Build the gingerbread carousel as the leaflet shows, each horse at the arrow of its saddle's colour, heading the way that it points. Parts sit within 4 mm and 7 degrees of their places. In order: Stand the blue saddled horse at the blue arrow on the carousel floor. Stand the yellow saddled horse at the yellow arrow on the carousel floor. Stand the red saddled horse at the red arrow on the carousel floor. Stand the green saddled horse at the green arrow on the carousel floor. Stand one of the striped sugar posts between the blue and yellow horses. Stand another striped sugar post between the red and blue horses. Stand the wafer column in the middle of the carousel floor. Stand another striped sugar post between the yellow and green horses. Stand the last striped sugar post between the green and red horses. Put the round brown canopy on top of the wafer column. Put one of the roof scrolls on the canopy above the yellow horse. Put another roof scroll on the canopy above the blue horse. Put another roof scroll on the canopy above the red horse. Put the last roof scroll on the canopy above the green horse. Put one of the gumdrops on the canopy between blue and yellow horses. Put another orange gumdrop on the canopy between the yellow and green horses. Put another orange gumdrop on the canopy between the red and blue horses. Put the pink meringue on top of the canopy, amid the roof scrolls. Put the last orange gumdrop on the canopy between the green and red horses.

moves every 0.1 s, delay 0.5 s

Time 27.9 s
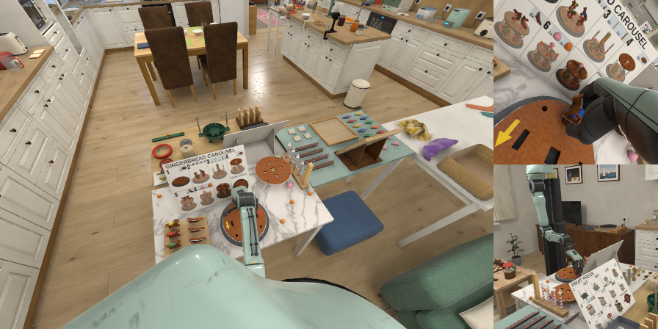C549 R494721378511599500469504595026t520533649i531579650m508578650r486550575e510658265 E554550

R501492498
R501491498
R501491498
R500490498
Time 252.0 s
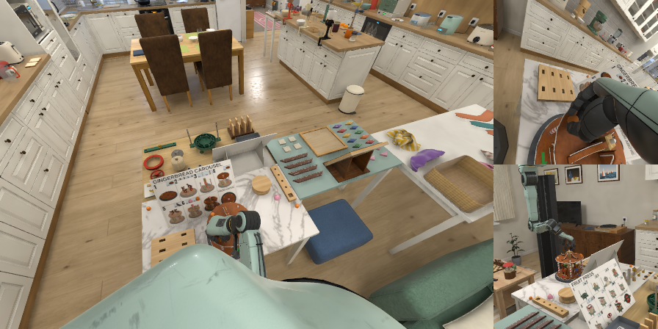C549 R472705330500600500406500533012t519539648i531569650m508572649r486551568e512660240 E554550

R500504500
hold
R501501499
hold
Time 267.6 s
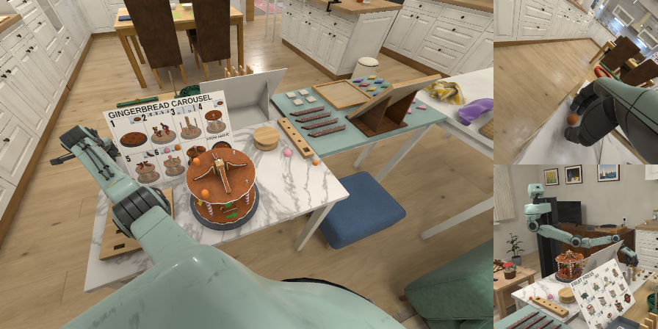C549 R357648389500600500451500587038t519528649i531585650m508585650r486549580e440597308 E554550

Rt500506500i500495500m500495500
Rt500506500i500495500
Rt500506500i500495500m500495500
Rt500505500i500495500m500495500
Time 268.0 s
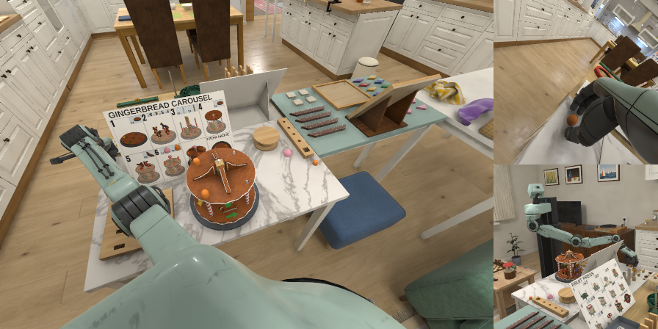C549 R357648389500600499451500587038t519528649i531585650m508585650r486549580e440596309 E554550

Rt500505500i500495500m500495500
Rt500505500i500495500m500495500
Rt500505500i500495500m500495500
Rt500501500i500494500m500495500
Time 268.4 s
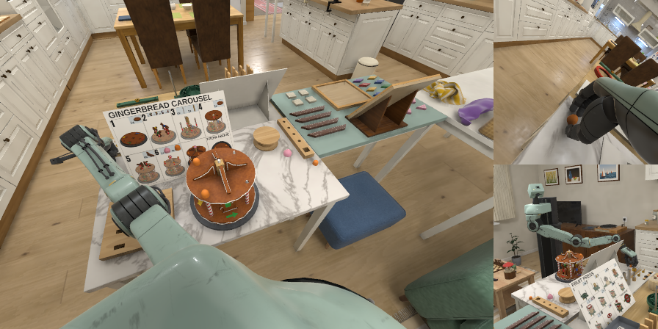C549 R357648389500600499451500587026t519534649i531579650m508579650r486549580e440596309 E554550

Rt500504498i499498499m500499499
Rt501509497i499498498m500498498r500500497
Rt501514496i499497498m499497498r500500496
Rt501511497
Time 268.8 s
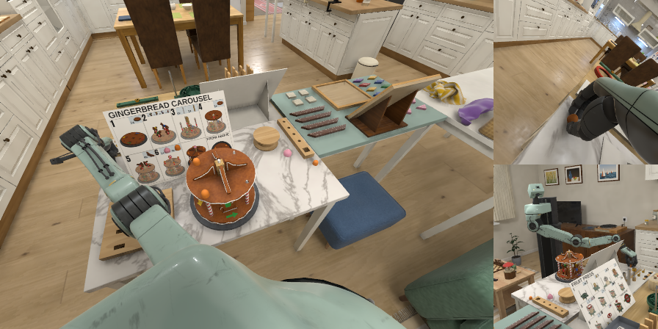C549 R357648389500600499451500587016t520539649i531574650m508574650r486549580e440596309 E554550

Rr500500497
Rr500500497
Ri499494498r500500497
Rr500501497
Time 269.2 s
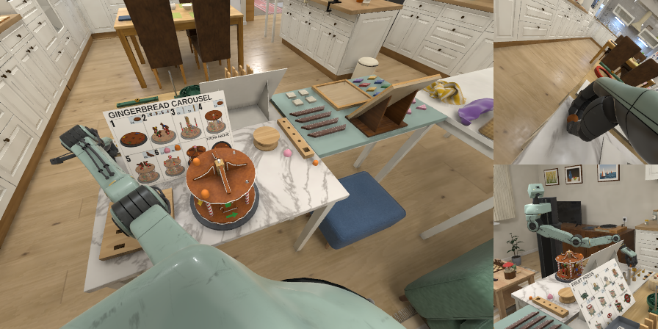C549 R357648389500600499451500587014t520540649i531573650m508573650r486549577e440596309 E554550

Rr500501497
R500497499
R500494499i499495499r500501497e500497499
R500490500e500491499
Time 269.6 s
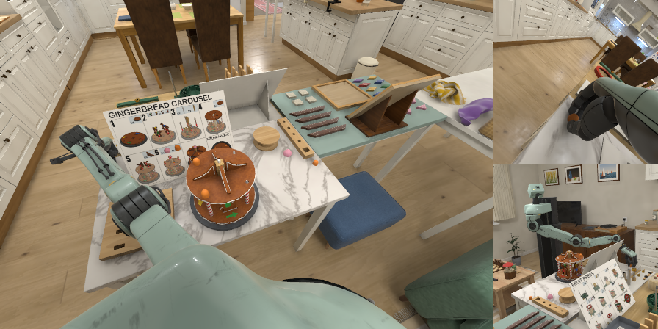C549 R357648389500600499451500587013t520541648i531573650m507573650r486549573e440596309 E554550

R501485500e500486500
R501482500r500501499e500483500
R500479500e500482500
R500479500e500483500
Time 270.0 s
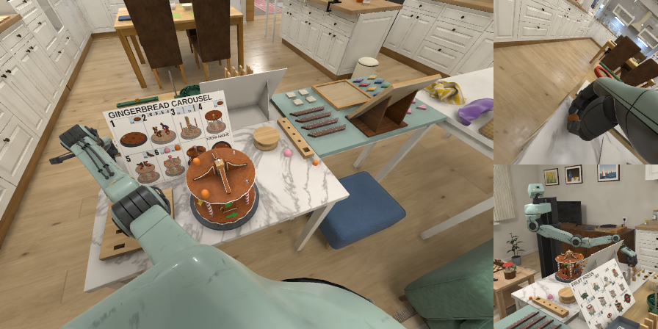C549 R357648389500600499451500587013t520541648i531573650m507573650r486550570e440596308 E554550

R500481500e500483499
R500482499e500483499
R500483499t500508497e500483499
R500483500e500483499
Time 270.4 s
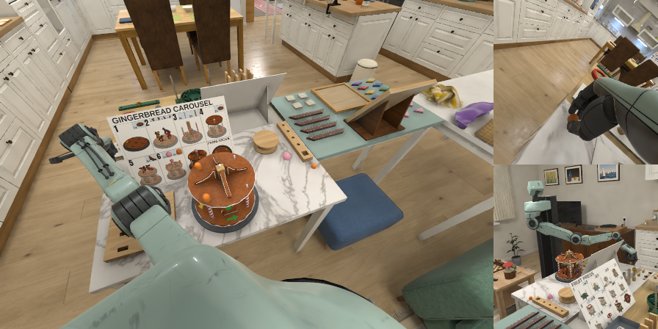C549 R357647389500600499451500587013t520541648i531573650m507573650r486551568e440596309 E554550

R501484500e500484500
R501484500e500483500
R500482500e500482499
R500482500e500482500
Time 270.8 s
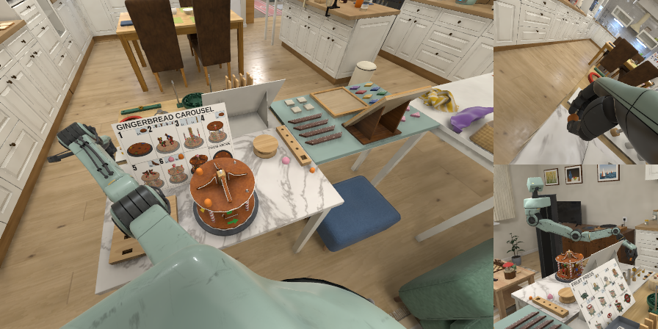C549 R357646389500600499451500587013t520541648i531573650m507573650r486551568e440596308 E554550

R500483500e500483499
R500483500e500483499
R500483500e500483499
R500482499e500483499
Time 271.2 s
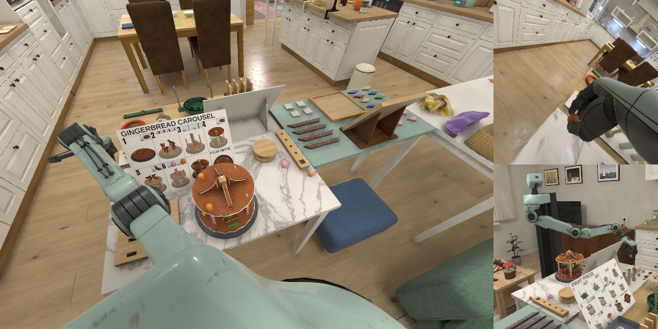C549 R357646389500600499451500587013t520541648i531573650m507573650r486551568e440596309 E554550

R500482499e500483499
R500483500e500483499
R501484500e500484500
R501483500t499508498e500483499
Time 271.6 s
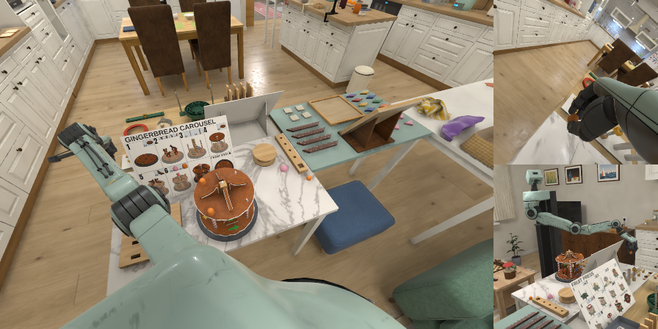C549 R357646389500600499451500587013t520541648i531573650m507573650r486551568e440596309 E554550

R500482500e500482499
R500481500e500482500
R500483499e500483499
R500482500e500482499
